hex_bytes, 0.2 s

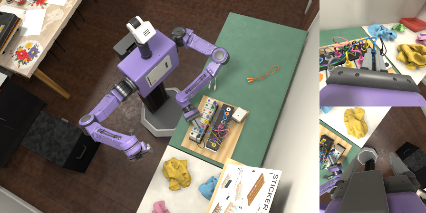R -308 1282 250, 0 100 0, -92 0 -40, 94. L -9 1530 448, 45 35 -82, -88 0 -48, 11. Base. Camera 2490, -15 92 36, 99 17 0

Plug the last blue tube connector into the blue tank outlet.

8008008008008008000007D2802811800800800FFA800800800
